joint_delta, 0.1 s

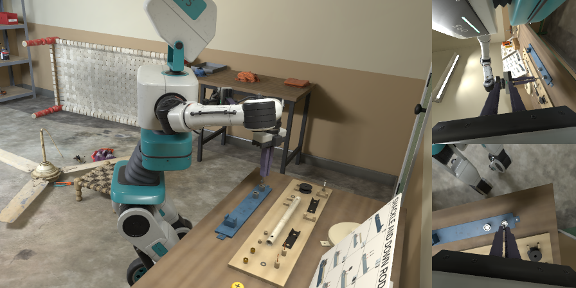R joints 112 46 -112 117 -78 78 -54, 395 -186 86, -1 1 -100, 86 51 0, 6. L joints 8 3 12 135 -82 95 53, 318 38 245, 5 -100 0, 0 0 -100, 24. Torso joints 296. Base. Camera -31 -1369 701, 18 91 -38, 98 -17 6

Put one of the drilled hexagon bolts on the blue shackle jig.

R489499495501487491503494 B500500500
